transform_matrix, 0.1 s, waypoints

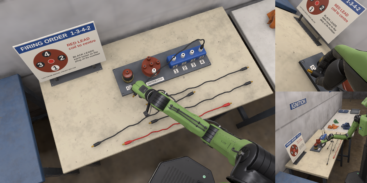R 577 -292 69, 18 -13 -97, 96 -20 21, 9, tips 14 36 124, 24 60 125, 6 60 124, -10 42 56. Base. Camera 368 34 1242, 17 -27 -95, -85 -53 0
matrix: 0.224 0.957 0.184 0.577 0.971 -0.203 -0.127 -0.292 -0.084 0.207 -0.975 0.069; gripper: 0.009; thumb: 0.014 0.036 0.124; index: 0.024 0.060 0.125; middle: 0.006 0.060 0.124; ring: -0.010 0.042 0.056
base: 0.000 0.000 0.000

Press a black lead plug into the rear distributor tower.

matrix: 0.054 0.926 0.372 0.576 0.948 0.069 -0.311 -0.316 -0.314 0.370 -0.875 0.102; gripper: 0.000; thumb: 0.018 0.061 0.113; index: 0.021 0.044 0.119; middle: 0.006 0.050 0.120
base: -0.001 0.000 0.001
